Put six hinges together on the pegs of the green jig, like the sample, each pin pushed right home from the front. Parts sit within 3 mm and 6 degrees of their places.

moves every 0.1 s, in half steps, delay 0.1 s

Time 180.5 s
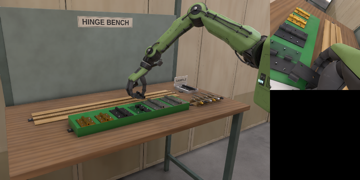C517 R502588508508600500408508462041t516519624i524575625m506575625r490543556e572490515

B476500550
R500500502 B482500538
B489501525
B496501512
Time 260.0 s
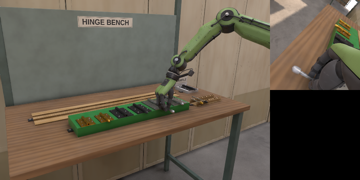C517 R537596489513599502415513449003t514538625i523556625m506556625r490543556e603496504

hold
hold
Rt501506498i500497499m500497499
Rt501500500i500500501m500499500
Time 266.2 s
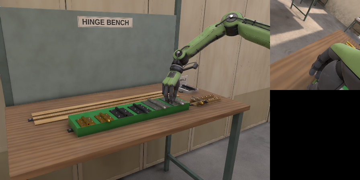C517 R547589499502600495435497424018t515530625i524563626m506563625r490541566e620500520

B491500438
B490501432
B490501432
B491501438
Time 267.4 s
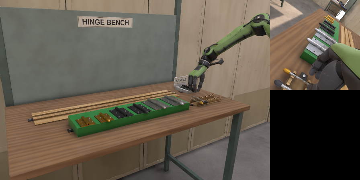C517 R587589540500600495415497448018t515530625i524563626m506563625r490541566e661500536

R510514499498502498500
R518528500497502496500
R524534499497502496500
R523530497496500497500
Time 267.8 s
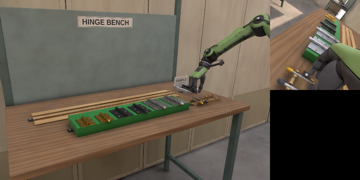C517 R590592540502600493414498449018t515530625i524563626m506563625r490541566e662502537

R519528494
R515526494
R509522495504500501500
R503518496506500501500
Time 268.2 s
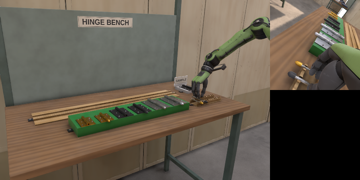C517 R594598539502600492414498449018t515530625i524563626m506563625r490541566e663505539

R498514498508500503500
R498512500506500503500
R500508500506500503500
R500508500504500503500
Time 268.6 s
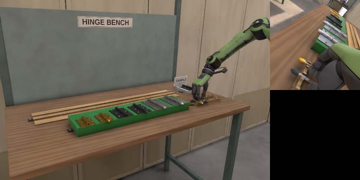C517 R593601539501600497414499449018t515530625i524563626m506563625r490541566e663505539

hold
R498502500502500500500
hold
Rt500506500i500494500m500495500
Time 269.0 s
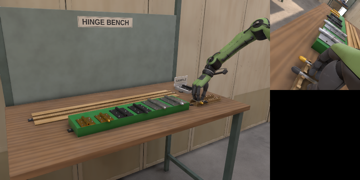C517 R593602539500600499414499449018t515530625i524563626m506563625r490541566e663505539

hold
Rt500506500i499494500m500495500
Rt500505500i499494500m500495500
Rt500505500i500494500m500495500
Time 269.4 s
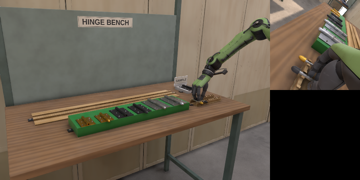C517 R593602539500600499414499449006t515536625i524557626m506557625r490541566e663505539

Rt500500499i500499499m500495500
Rt500505498i499497498m500499499r500500499
Rt501510497i499495498m500498498r500500497
Rt501513496i499494498m500497497
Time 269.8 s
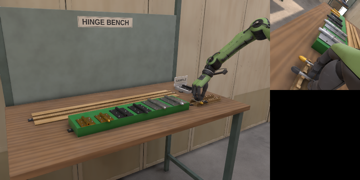C517 R593602539500600499414499449004t515536625i524555625m506555626r490541566e663505539

Rr500500497
Rr500500497
Rt501510497r500500497
Rr500500497
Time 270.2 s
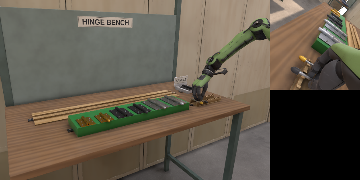C517 R593602539500600499414499449002t515538624i524555626m507556625r490541562e663505539

hold
Rr500501497
R500496500498500500500
R502490500494500499500
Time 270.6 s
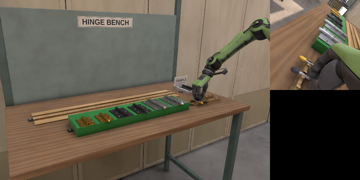C517 R593602539500600498414499449002t515538624i524555626m507556625r490542558e663505539

R502484502492498497500r500501498
R502480502492498497500
R496476499492502497500
R490472497492506499500
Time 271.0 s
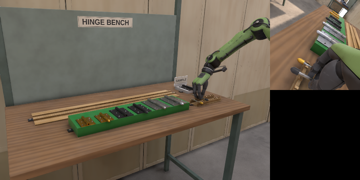C517 R593598539502600493414498449002t515538624i524554626m507556625r490542556e663504539

R479468493494510499500
R469468488498514502500
R462470481501520504500
R461474477503522506500
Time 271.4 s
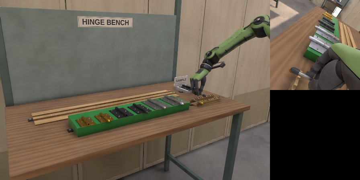C517 R587592536500600490410496458002t515538624i524554626m507556625r490542556e662501537

R465478477503524508500
R469484478501524508500t502511496r500501500
R475488478501526508500
R479492479501524510500
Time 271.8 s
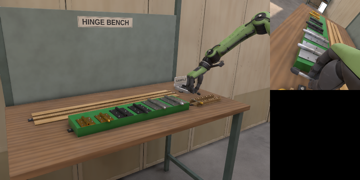C517 R580588532493599492404491474002t515538624i524555626m507556625r490543556e662497536

R483494478503522510500
R487496480503522508500
R490498481503520508500
R496500481503518508500
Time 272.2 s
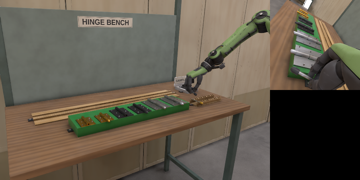C517 R577587528486599496402486489002t515538624i524555626m507556625r490543556e662495535

R500502486501514506500
hold
hold
hold
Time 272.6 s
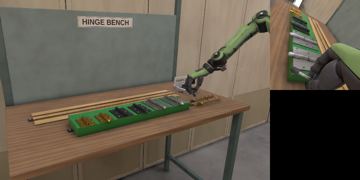C517 R577588526483598498402483495002t515538624i524555626m507556625r490543556e662495535

B502500503
B507500514
B516500529
R494500497 B524501545
